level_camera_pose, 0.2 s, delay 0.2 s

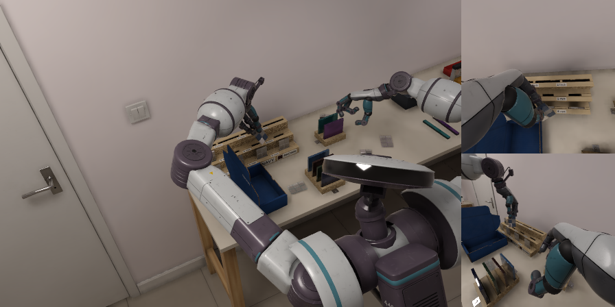R 365 1152 1404, -44 85 -29, -76 -18 63, 33, tips 23 21 137, 24 94 139, 8 55 92. L -21 1150 1394, 45 88 -12, 66 -43 -61, 3, tips 22 -44 152, 30 -67 154, 6 -67 155. Base. Camera 1361, -7 67 74, 99 11 0
R591788601456585471424482563033t500500500i500500500m500500500 L495787599545588488566457439003t500500500i500500500m500500500 B500500500

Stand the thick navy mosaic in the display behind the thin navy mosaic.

R605799602472588461410490543033t501500500 L483788600522597487561476424000t501486496i500510496m500506498
